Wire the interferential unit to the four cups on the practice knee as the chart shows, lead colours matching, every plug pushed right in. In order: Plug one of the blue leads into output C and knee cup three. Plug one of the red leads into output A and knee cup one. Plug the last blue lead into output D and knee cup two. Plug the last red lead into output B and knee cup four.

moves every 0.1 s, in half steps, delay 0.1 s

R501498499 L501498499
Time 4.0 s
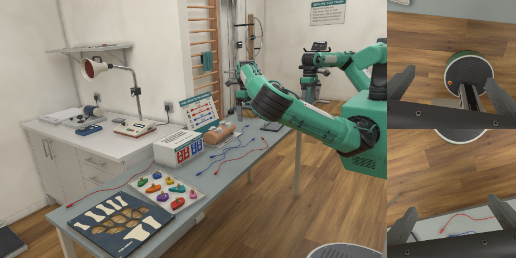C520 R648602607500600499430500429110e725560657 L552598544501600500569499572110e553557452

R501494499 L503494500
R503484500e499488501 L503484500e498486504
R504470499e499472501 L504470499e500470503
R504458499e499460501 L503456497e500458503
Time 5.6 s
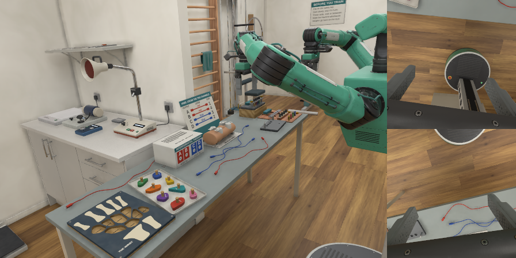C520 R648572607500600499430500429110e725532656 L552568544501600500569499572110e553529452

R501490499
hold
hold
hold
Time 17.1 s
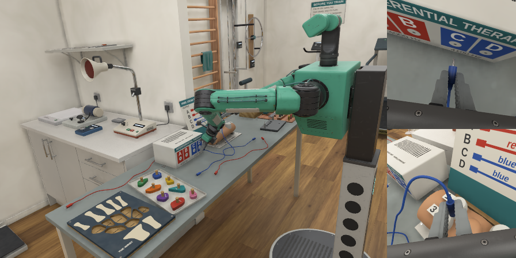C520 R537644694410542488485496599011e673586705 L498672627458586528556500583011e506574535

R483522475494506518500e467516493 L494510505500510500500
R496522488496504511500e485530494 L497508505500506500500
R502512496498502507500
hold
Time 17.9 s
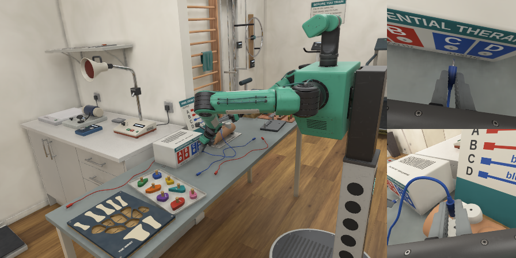C520 R532649689404527490490500599011e666588704 L496674629461586531563501578011e506575535

R505516493 L483502498
R502508496 L490500500
R502506496 L494498502
R502506496 L495496504
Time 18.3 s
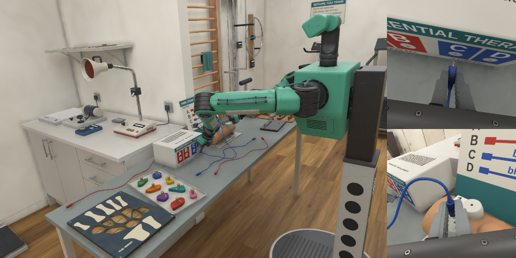C520 R533653689404527490490500599011e666591703 L493675629460586532563501578011e506576535

R500508497 L494498505
R500508497 L494498505
R502508496502500499500 L494498505
R502510496 L489498506501500502500
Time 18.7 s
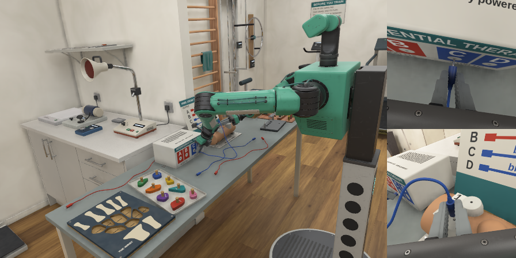C520 R533655689404527490490500599011e665592703 L492675630460586532563501577011e506576535

R502512499500500497500 L488500507
R502518499 L486500508502500503500
R502518499499500496500 L485500510
R503518500 L486500508
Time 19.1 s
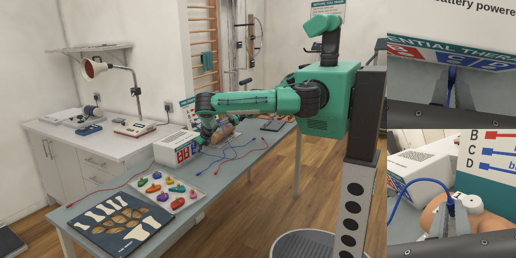C520 R533656689404527490490499599011e664593703 L491675631460586532563501577011e507577536

hold
hold
hold
R503518500499500493500 L482498509502500503500
R503524500 L477498513
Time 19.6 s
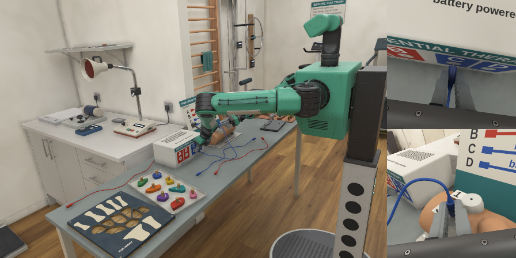C520 R533657689404526490490499599011e664594703 L490675631460586532563501577011e507577537

R503528500 L472498517504498505500e504502512
R501532502499500493500 L469498519e504502512
R501534502 L469498519e504500512
R501534502500500490500 L471498518505500506500
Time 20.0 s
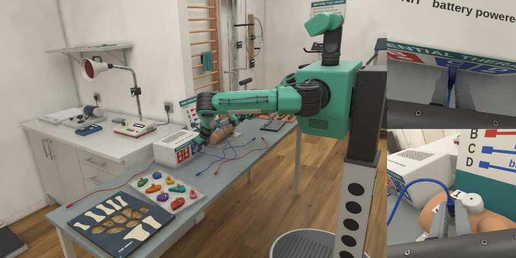C520 R533657689404526490490499599011e663594702 L489675632460586532563500577011e507577538

R501536502 L469498519
R501536502
L468498520
hold
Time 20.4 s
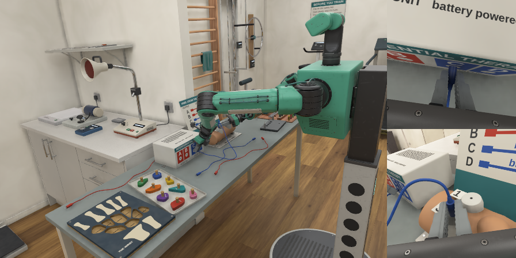C520 R533657689404526491490499599011e663594702 L489675632460586532563500577011e508577538

hold
R502538503499498488500
R502540503
R502542503500500487500
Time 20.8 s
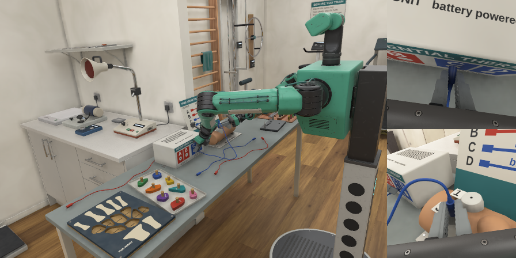C520 R533658689404527490489500599011e662594702 L489675632460586532563500577011e508577538

R502542503
R502542503
hold
hold
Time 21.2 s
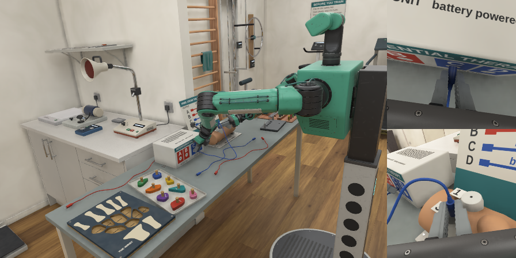C520 R533658689404527490490499599011e662594702 L489675632460586532563500577011e507577539

hold
R504530502500500490500 L474498515
R503520500499500493500 L483500511502500503500
R503510498500500497500 L491500505
R503500498500500500500 L499500498501500502500
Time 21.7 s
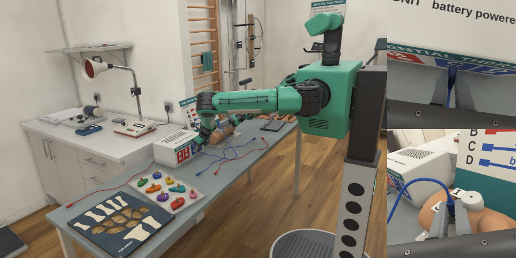C520 R533658689404527490490499599011e663594702 L489675632460586532563500577011e507577538

R502494496500500500500 L505500496500500500500
R502490496501500502500 L506500495
R502488496 L508500494
hold
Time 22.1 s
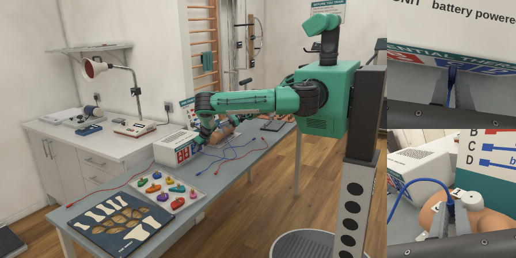C520 R533658689404526490489500599011e665594702 L489675632460586532563501577011e507577537

L508500494499500498500
hold
hold
R502492496501500502517 L505500496500500500517
R502496496500500500500 L500500497
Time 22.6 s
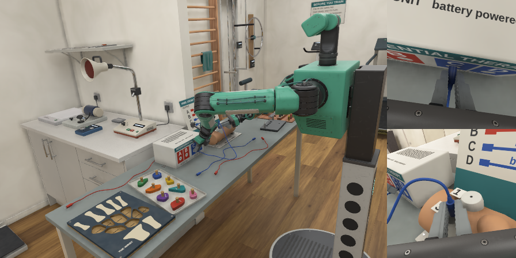C520 R533658689404527490489499599011e665594702 L489675632460586532563501578011e507576536

hold
hold
hold
hold
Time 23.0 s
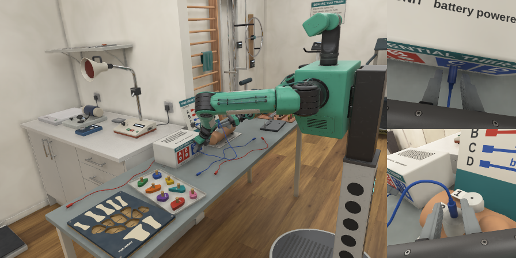C520 R533657688404526490489500599028e665594702 L489675632460586532563501578028e507577537

hold
hold
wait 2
R503500498
L502498499
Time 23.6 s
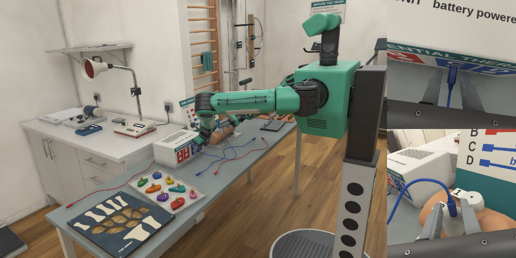C520 R533658688404527490489500599028e665594702 L489675632460586532563501578028e507577537

hold
R500498497
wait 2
R513492497505498496500 L505488493500498500500
R526484497509494493500 L511476489500492500500
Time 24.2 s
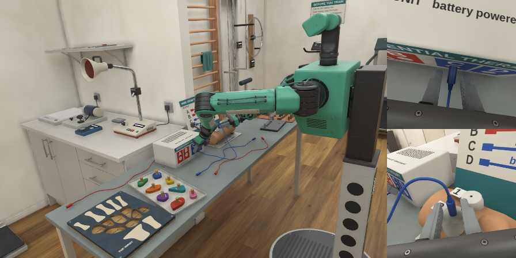C520 R533658689404527490489500599028e665594702 L489675632460586532563501578028e507577537

R537480499517490486500e521462511 L515470483502484499500e499482498
R540484496524486482500e519454511 L514472479502478499500
R543486494526484477500e520454510 L515476473499476498500
R545492493526482477500e528470503 L515478470499474498500
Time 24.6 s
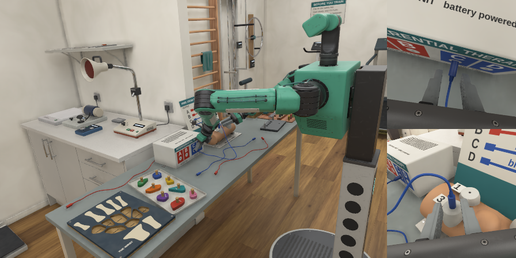C520 R540656689408536487482490598028e670587705 L492670629458586528555500584028e506573535

R547496491526484477500e532488505 L515484468502474499500
R547498491527484479500e522478506 L515486468502474499500
R547502489528484478500e512466503 L517488466500474497500
R547504489527484476500e514478502 L516490465499474498500
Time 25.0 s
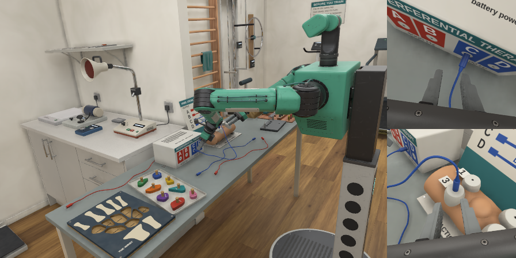C520 R549655689417553485468475591028e677581706 L495667623454586520538499592028e506572533

R548508490526484477500 L514494463499474498500
R548508490526482477500 L517496464502476499500
R547508491526482477500 L517496464502476499500
R546508494526484477500 L516496462499474498500
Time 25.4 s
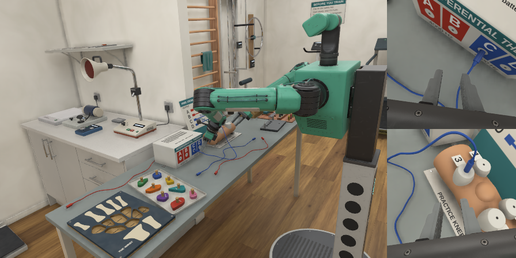C520 R559656688428569487452465581028e681577706 L498665616452587511520499598028e506571532

R546512494526484477500 L514496463499474498500
R548512496527484476500 L516498462500474497500
R548512496528484478500e493490498 L516500462502474499500e498502494
R546510494527484479500e492478499 L516500462500476500500
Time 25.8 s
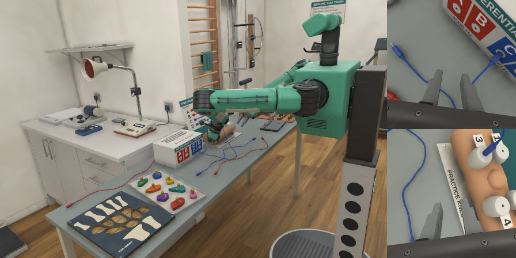C520 R569659687442581494437460566028e682572706 L501665609452588502502498600028e505572529

R549510495526484477500 L514498463499476498500
R546508497526484477500 L514498463500474497500
R546512494527482476500 L516500462500474497500
R546510494527482476500e496504501 L517500464499474498500
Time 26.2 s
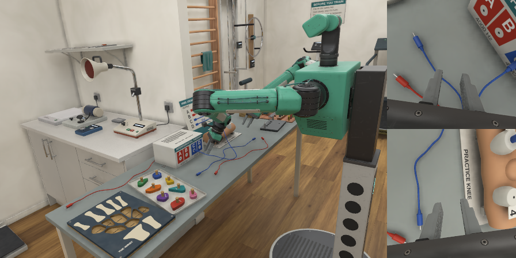C520 R579661687456589504423460550028e682568706 L505665601453588494483498599028e505572527

R546508497526484477500e498508501 L516502462499474498500
R549510497526484477500 L516502462502474499500
R546512497527484479500 L516502462502476499500
R545512495527484479500e490516500 L517504464499476498500
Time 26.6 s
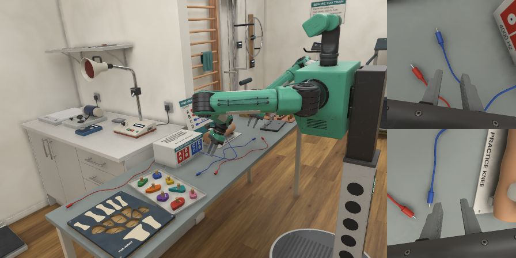C520 R588664686469594517412465532028e682568706 L508665594456589485465498594028e504573524

R544512498526484477500e487516500 L517506464499474498500
R546512500527484476500e479514499 L517506466502474499500
R544514498527484476500e483520501 L516508465502474499500
R542516498526484477500e483528501 L516512465500474497500
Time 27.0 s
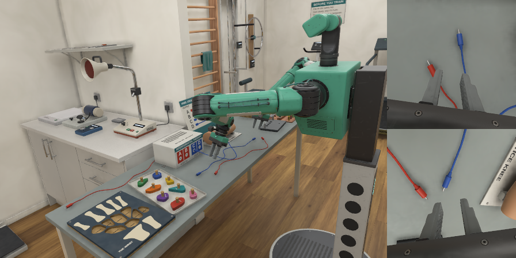C520 R598667686481593532404475515028e680570706 L511667587461589478448499586028e504576521

R537520499527484479500e469518499 L514518469499474498500
R533524500527484479500e459514496 L513522475499476498500
R523526500525486480500 L509524483500478497500
R513524500519488482500e465526497 L505522491502482499500
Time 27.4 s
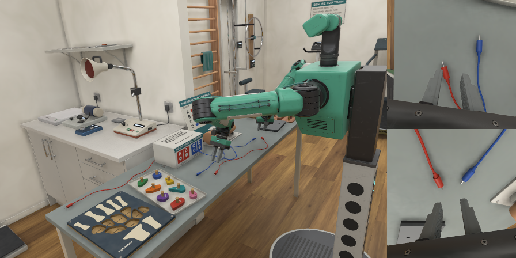C520 R606671686491587548401489499028e675574706 L514670580467590471433500574028e504579519

R507522499514492489500e474532495 L503520495500488500500
R506520501509494493500e485528497 L503516498500492500500
R503510500e493518498 L503508500
R502502499502500499500
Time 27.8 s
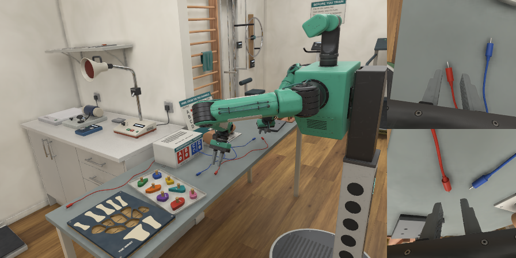C520 R607676687495582557400499492028e669580705 L515675579470590468426500567028e504582520

hold
L500498497
hold
hold
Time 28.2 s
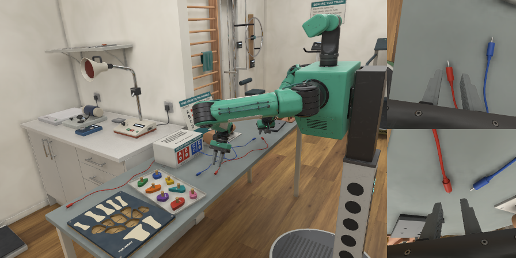C520 R608677687495582558400500492028e669581705 L515675579471590468426500567028e504583520

R500498500
R501498502
hold
hold
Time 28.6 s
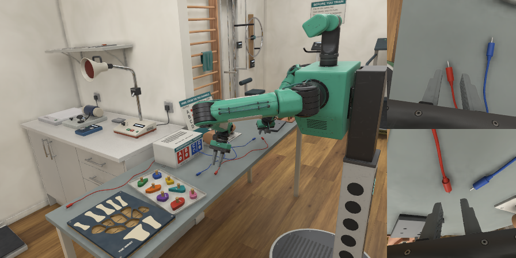C520 R607677687495582558400500492028e669581705 L515675579470590468426500567028e504583520

hold
R505518496500498500500 L500518500
R506538495 L500538500e504520515
R505544496 L500546500e505520519
R502538499 L500538500
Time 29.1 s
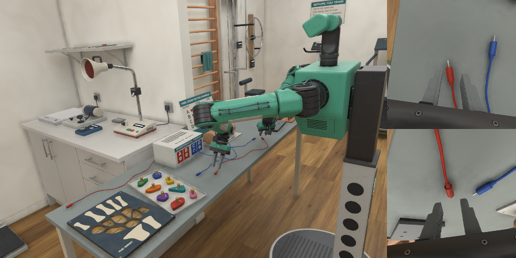C520 R608681686495582557400500491028e669583705 L515679579471590467426500567028e504585521

R502528496 L502528499500500500500
R502516496 L502518496
R502506499
L500502500
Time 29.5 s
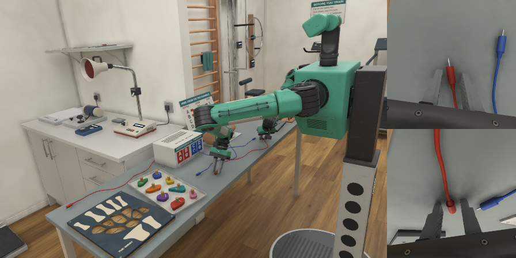C520 R608687686495582558400500491028e667587704 L515686579471590467426500567028e505588523

L500500500
hold
R502504499499498498472 L502498499500500500472
hold
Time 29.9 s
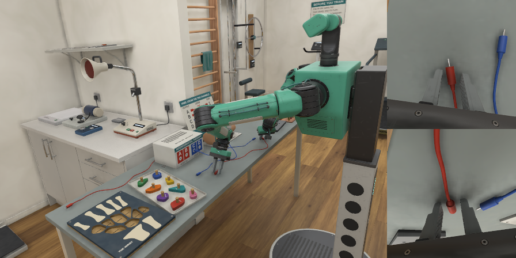C520 R608687686495581558400500491028e667587704 L515686579471590467426500567028e505588523

R504504499499500498500
hold
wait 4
L501498502
hold
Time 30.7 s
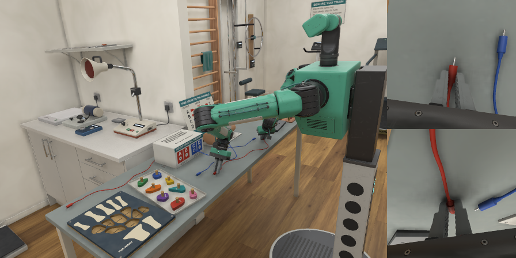C520 R608687686494582558400500490011e667587704 L515686579471590467426500567011e505588523

hold
hold
R504486499494502502500 L503486500500506500500
R502468499487506503500 L500472500500512500500
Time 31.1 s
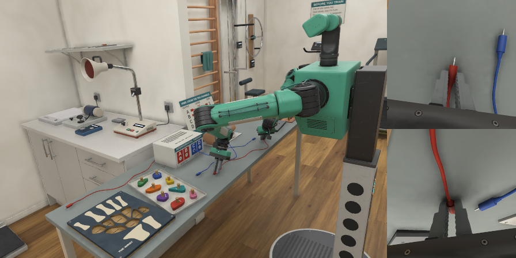C520 R608687686494582557400500490011e667587704 L515686580471590467426500567011e505588523

R484450500479510506500 L494462502500520500500
R466446499472512509500 L489462506500528500500
R450450501467512510500 L482466509500532500500
R441458506465512510500 L474472513500534500500e497472492
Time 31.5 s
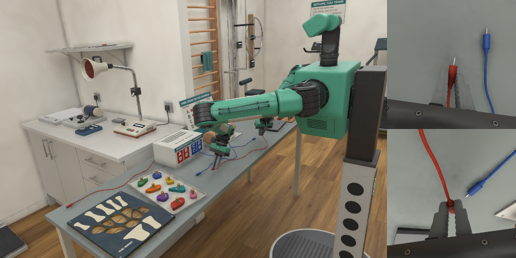C520 R603677686494590543400494498011e673581706 L513679581466590473438500579011e504584521

R434466506465512510500 L470476513500534500500e498474494
R431468506466514511500 L468478515500534500500e497474490
R431472506466514511500e483492498 L467482516501534502500e497478490
R431472506466512511500 L467486516501534502500
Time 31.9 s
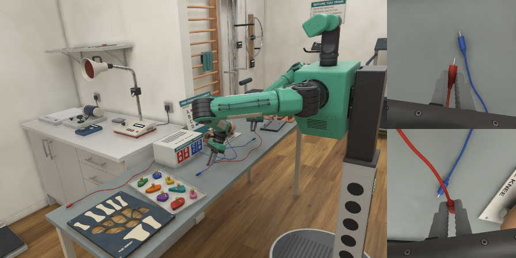C520 R589671688490598520401488510011e674577706 L506674584460590482460500591011e503578519

R430470504467512510500 L466486519500532500500
R430474504467514510500 L466488519500532500500
R431474506466514511500 L465488517500534500500
R431472506466514511500 L465490517501534502500
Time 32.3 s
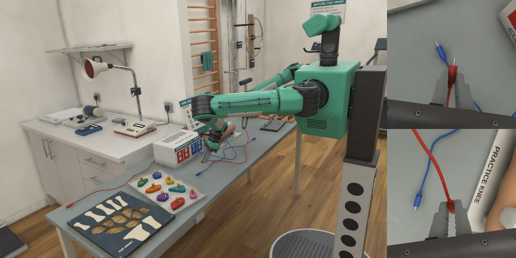C520 R574665690484599497404485523011e669577705 L499672588457590492483500599011e503575516

R431470506467512513500 L466490519501534502500
R428470505466512511500 L466490519500534500500e499486493
R429470507466514511500 L467492516500534500500e500486497
R428470505467514510500 L466494519500534500500
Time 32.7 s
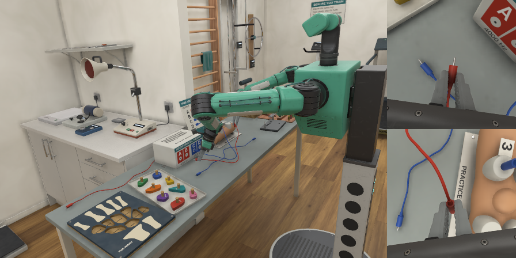C520 R559659692475593474408485536011e663581704 L491670592456590503508500600011e503572513

R431470506467514510500 L468496520500534500500
R431468506466514511500 L468494520500532500500
R429468507466514511500 L469498519500532500500
R429470507467512510500 L469502519503534500500e499524486
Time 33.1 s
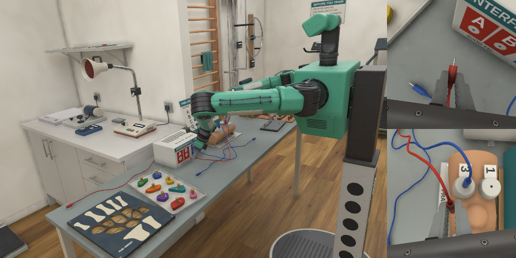C520 R543654693465582455413489549011e654587701 L484670597459590513532501595011e503570511

R428472508467512510500 L469506519503534500500e497526487
R428476508469514512500 L472510517500532500500
R438488508470514511500 L478512517500530500500
R454502506476510508500 L485516514500526500500
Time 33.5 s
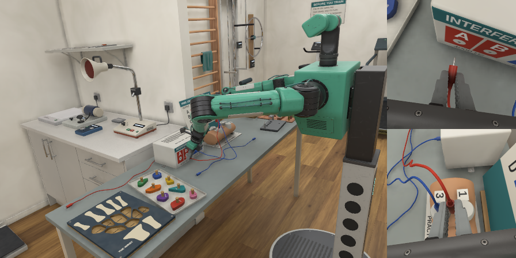C520 R528649696454567441419496558011e640594695 L477672601463590523554500584011e503573509

R474512503482508506500 L491514512501516502500
R492516499490506503500 L496510508501510502500
R502512499 L500506503
R503504498498500501500
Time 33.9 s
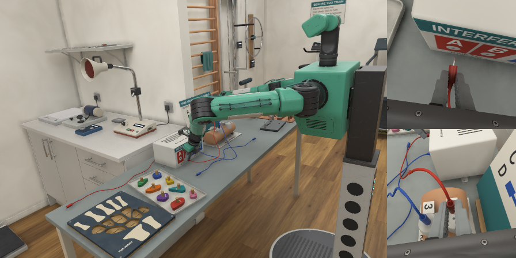C520 R522652697449558437422501563011e632599689 L475675603466590528563500578011e503575510

L502498499
hold
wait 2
R504496499
R504494499
